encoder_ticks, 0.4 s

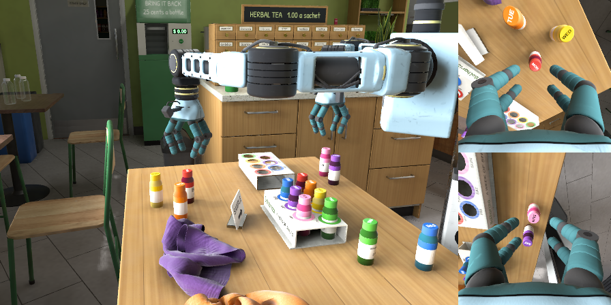R joints 91 38 -90 136 -88 91 47, 291 -80 153, -1 -1 -100, -63 -78 1, 46, tips 19 -31 131, 19 31 131, -19 31 131, -19 -31 131. L joints 91 49 -91 78 -90 90 28, 553 304 148, 0 1 -100, 100 -1 0, 44, tips 19 31 131, 19 -30 131, -19 -30 131, -19 30 131. Torso joints 660. Base. Camera -8 1095 436, 46 -84 -29, -87 -49 0
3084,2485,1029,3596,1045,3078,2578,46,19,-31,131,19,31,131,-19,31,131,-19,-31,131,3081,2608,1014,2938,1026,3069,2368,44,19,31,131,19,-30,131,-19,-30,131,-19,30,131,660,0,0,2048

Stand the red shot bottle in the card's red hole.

3084,2485,1029,3596,1045,3078,2578,46,19,-31,131,19,31,131,-19,31,131,-19,-31,132,3018,2600,997,2917,1000,2996,2357,28,19,22,131,19,-22,131,-19,-21,131,-19,22,131,659,0,0,2048
